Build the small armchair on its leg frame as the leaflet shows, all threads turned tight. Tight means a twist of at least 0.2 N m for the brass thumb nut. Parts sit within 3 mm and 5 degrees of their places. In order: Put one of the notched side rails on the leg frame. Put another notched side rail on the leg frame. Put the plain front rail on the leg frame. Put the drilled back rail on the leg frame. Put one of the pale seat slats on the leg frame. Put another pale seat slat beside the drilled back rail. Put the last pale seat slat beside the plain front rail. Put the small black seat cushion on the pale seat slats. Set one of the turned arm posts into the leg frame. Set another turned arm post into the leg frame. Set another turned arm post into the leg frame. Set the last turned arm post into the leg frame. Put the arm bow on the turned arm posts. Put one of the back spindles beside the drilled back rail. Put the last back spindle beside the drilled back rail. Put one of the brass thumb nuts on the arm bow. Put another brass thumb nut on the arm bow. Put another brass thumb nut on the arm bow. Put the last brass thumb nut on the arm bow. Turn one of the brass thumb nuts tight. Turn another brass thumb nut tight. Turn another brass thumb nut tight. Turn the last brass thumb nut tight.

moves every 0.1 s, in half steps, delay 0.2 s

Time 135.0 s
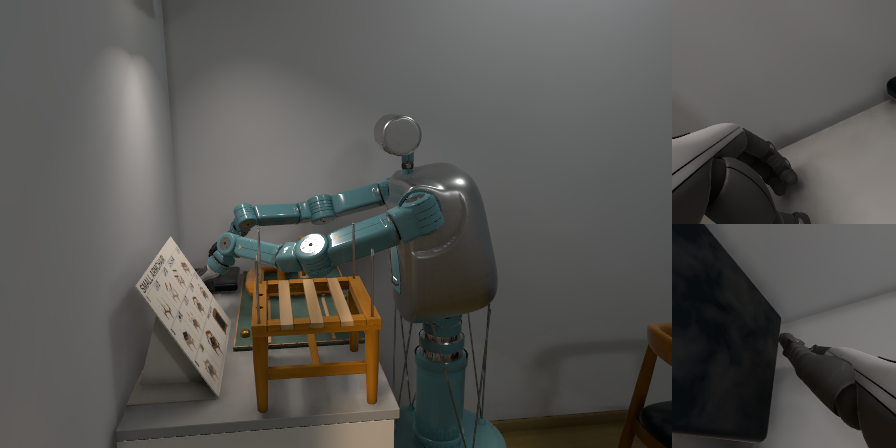C513 R408639726518590540409500541028t560601575i526638602m505650606e487595730 L395650643495598521594498534028t515475624i524431625m506431625e485601605

Rt484481517i503477517m501399471
Rt479482512m501426444
Rt482490504i501489505
Rt491497499i500492503
Rt496497501m500500493
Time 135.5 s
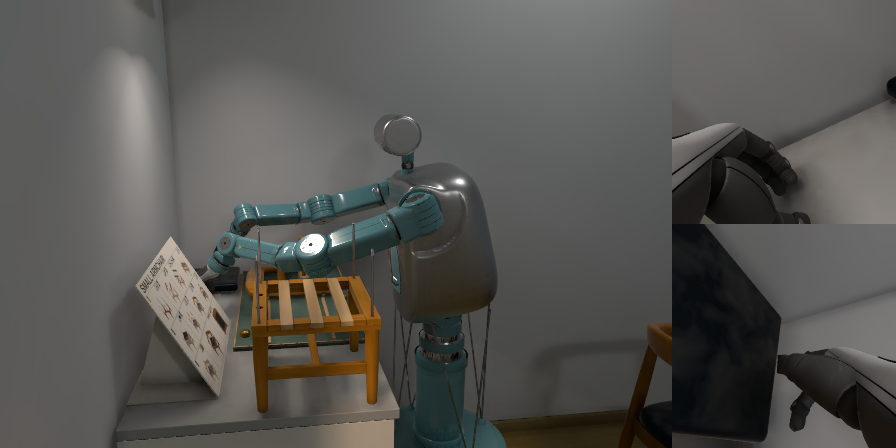C513 R408639726518590540409500541000t542585593i529618618m505542589e487595730 L395650643495598521594498534028t515475624i524431625m506431625e485601605

Rt500496502m500501494
R499504506
R500512516t500498501
R499518523
R499518523
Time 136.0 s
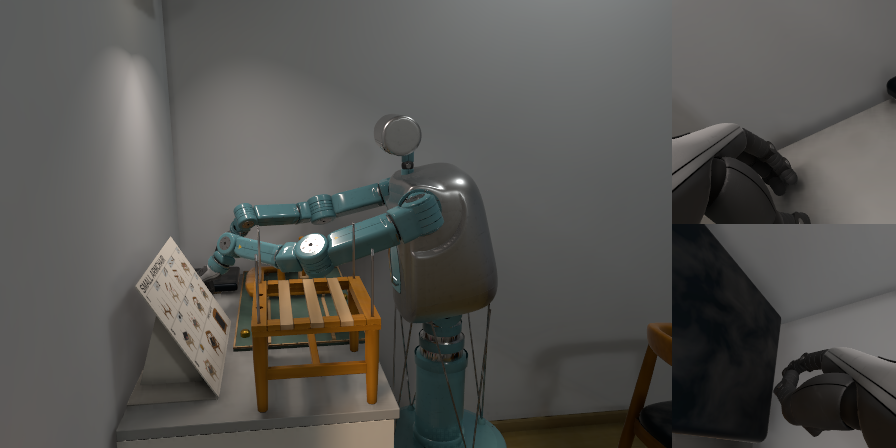C513 R408639726518590540409500541000t533579594i529610621m505540565e487595730 L395650643495598521594498534028t515475624i524431625m506431625e485601605

R498520519
R499522515
R500522508
R501520504
R500518500
